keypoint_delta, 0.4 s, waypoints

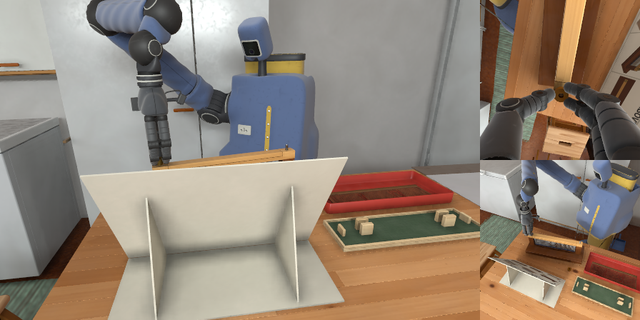R -220 242 737, 0 100 0, 37 0 -93, 15, tips 0 -20 176, 15 16 178, -15 18 177. Base. Camera 1283, -1 33 94, 100 2 0

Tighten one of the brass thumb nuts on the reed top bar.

R500501500515500488485499512t500511496i500493497m500493497 B500500500
